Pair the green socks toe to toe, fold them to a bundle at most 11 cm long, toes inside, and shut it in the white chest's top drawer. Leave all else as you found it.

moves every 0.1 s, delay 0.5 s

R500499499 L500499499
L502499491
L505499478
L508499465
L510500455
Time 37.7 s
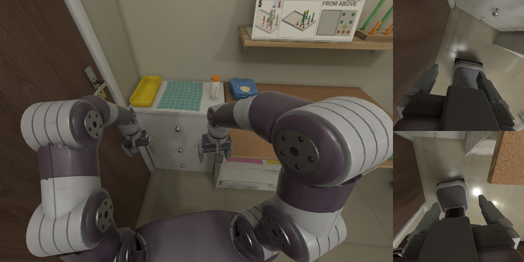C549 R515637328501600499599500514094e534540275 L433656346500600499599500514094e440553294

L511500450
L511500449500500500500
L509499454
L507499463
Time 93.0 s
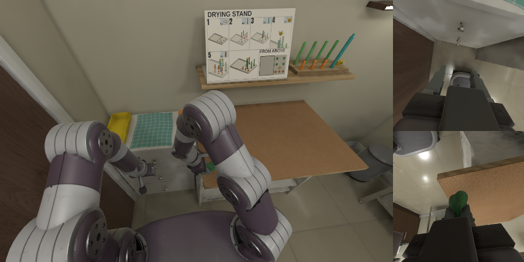C549 R512670332550587505490500600014e503558305 L434687335496595532599500513060e440567294

L495529528517500502500
L496525523515501502500
L497520517512501502500
L498512510508500502500
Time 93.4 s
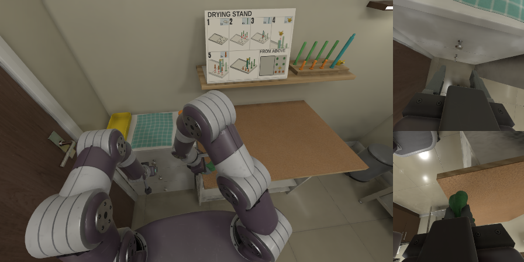C549 R512670332550587505490500600014e503558304 L432702348493584553599500513060e438584304

L499504504
L501500501
L501499500501500500500
hold
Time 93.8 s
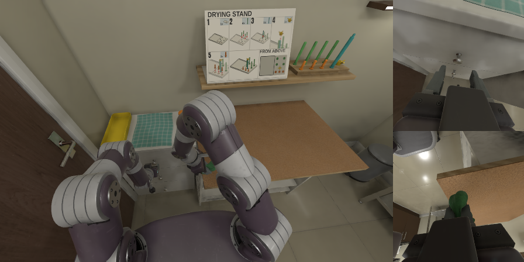C549 R512670331550587505490500600014e503558304 L430715360491570571599500513060e437605310

hold
hold
hold
hold
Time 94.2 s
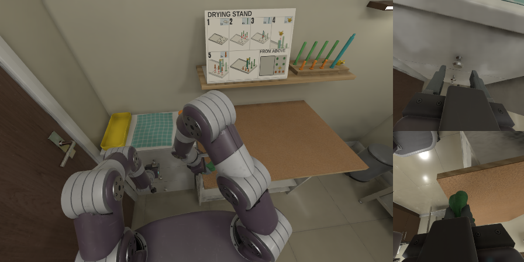C549 R512670331550587505490500600014e503558304 L429718362490565576599500513060e437611311

hold
L500500501
L500506509
L499512517500500500496
L499516520
L498515521
L499512517
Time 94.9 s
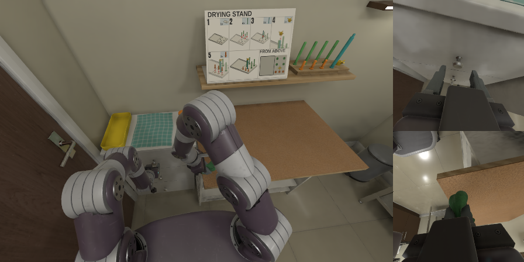C549 R512670332550587505490500600014e503558304 L429718363490564576599500513060e437612311

L499508511
L500504505
hold
hold
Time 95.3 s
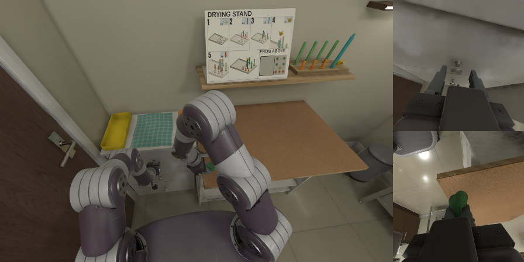C549 R512670332550587505490500600014e503558304 L429724370490564576599500513056e437617313

L500499501500500500460
L500499501500500500460
L500499501500500500460
L504499501500500501490
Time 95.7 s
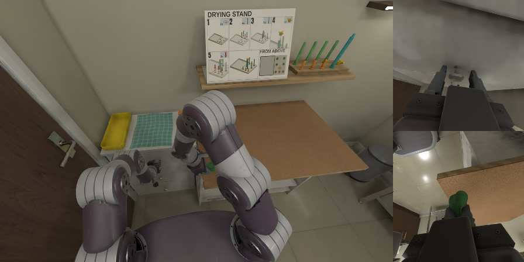C549 R512670332550587505490500600014e503558305 L428727374490564576599500513056e437622315

L504499500500500501490
L505499495500500501490
R499500500 L506499488
R490501503500500503500 L508499476
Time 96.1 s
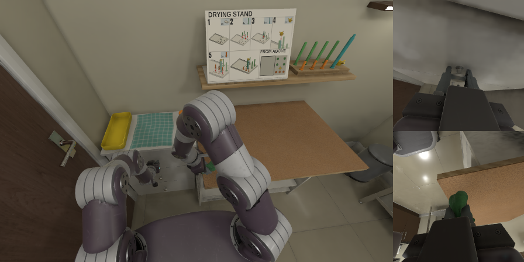C549 R513670332550586505490500600014e504558305 L428727374491564576599499512034e437622315

R479503507500500506500 L509500463
R468505511499500509500 L511500451
R459507515499500511500 L512500449
R454508519499500513500 L511500452
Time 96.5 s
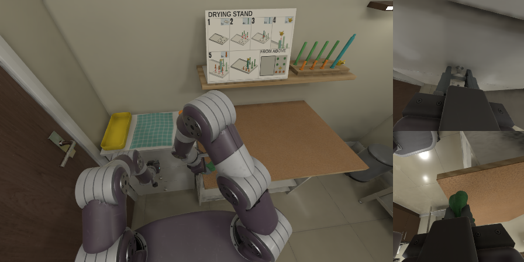C549 R513670331550586505490500600014e504558304 L428727373491564576599500512034e437622314

R453508521499500513500 L511501451
R453508520499500513500 L512501449
R453508519500500514500 L512501449
R453508519500500514500 L512501455
